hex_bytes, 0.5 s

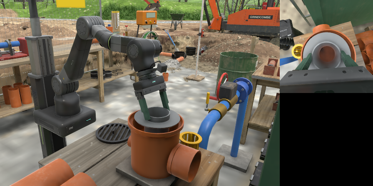R 63 337 712, 27 92 -29, -73 0 -68, 88. Base. Camera 577, 0 35 94, 100 -1 0

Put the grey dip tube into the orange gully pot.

7C280388B7F98277FD3C8800800800
